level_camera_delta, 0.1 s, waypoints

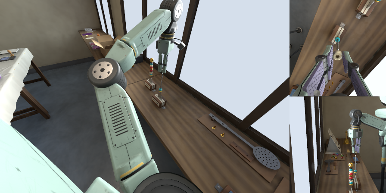R 102 281 534, 0 100 0, 50 0 87, 19. Base. Camera 1338, 0 68 73, 100 0 0

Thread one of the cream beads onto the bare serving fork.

R499514501500500500490 B500500500
